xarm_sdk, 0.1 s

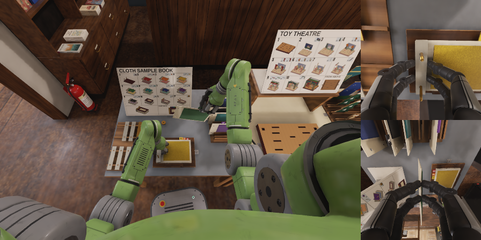R 491 -204 1022, 5 34 -94, -99 17 1, 0, tips 18 -5 146, 18 7 146, -18 7 146, -18 -6 146. L 387 57 838, 0 0 -100, -18 -98 0, 23, tips 18 20 147, 18 -19 147, -18 -19 147, -18 20 146. Base. Head -10 60. Camera 98 -12 1640, 49 -9 -87, -17 -98 0
right.set_servo_cartesian([491.1, -203.7, 1021.7, 179.7, 19.9, -99.8])
right.set_gripper_position(0)
right.move_thumb(18.5, -5.5, 145.9)
right.move_index(18.4, 7.1, 145.6)
right.move_middle(-18.4, 6.7, 146.5)
right.move_ring(-18.4, -5.7, 145.8)
left.set_servo_cartesian([386.7, 57.3, 837.5, 179.8, -0.2, -10.2])
left.set_gripper_position(153)
left.move_thumb(18.3, 19.6, 146.5)
left.move_index(18.4, -19.2, 146.9)
left.move_middle(-18.4, -19.0, 146.6)
left.move_ring(-18.4, 20.0, 146.3)
base.move(0.0, 0.0, 0.0)
head.move(-10.0, 59.9)

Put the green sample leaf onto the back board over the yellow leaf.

right.set_servo_cartesian([490.9, -202.8, 1021.9, 179.6, 20.0, -99.8])
right.move_thumb(18.5, 4.9, 140.7)
right.move_index(18.4, -10.9, 135.6)
right.move_middle(-18.4, -13.3, 135.5)
right.move_ring(-18.4, 11.0, 137.4)
left.set_servo_cartesian([386.6, 57.1, 841.5, 179.8, -0.2, -10.2])
left.set_gripper_position(203)
left.move_thumb(18.3, 25.6, 146.5)
left.move_index(18.4, -24.7, 146.9)
left.move_middle(-18.4, -24.5, 146.6)
left.move_ring(-18.4, 26.0, 146.3)
base.move(0.0, 0.1, 0.0)
